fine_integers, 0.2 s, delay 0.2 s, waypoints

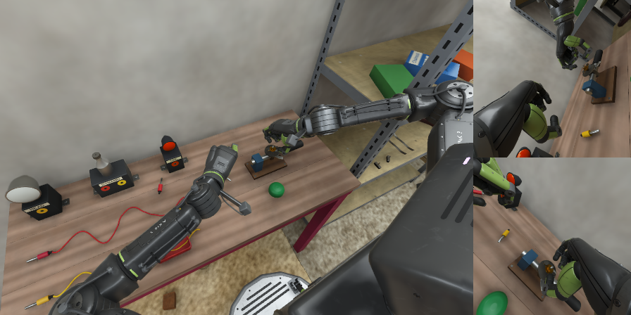R 486 -177 117, 5 8 -100, 98 18 6, 18, tips 17 24 106, 17 70 108, 6 44 74, -10 40 66, -21 39 59. L 501 4 141, 56 -26 -79, -42 73 -54, 16, tips 17 -26 106, 17 -68 108, 6 -44 74, -10 -40 66, -22 -39 59. Base. Camera 108 217 737, 51 -33 -79, -51 -86 2
48624,-17710,11743,-19970,-24011,-1408,1789,1672,2400,10616,1682,7011,10775,646,4367,7399,-966,4000,6594,-2113,3927,5918,50106,353,14085,-7967,24664,-6058,1553,1712,-2554,10616,1707,-6825,10773,633,-4388,7447,-987,-4013,6614,-2166,-3881,5930,0,0,0

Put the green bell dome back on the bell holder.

44775,-16091,12284,-11602,-29268,-1016,1870,1670,2368,10598,1664,7015,10735,647,4368,7410,-971,3989,6592,-2135,3976,5888,50113,359,14084,-8020,24725,-6027,1589,1690,-2588,10604,1692,-6930,10774,632,-4395,7485,-997,-4035,6516,-2146,-3882,5932,-10,27,0
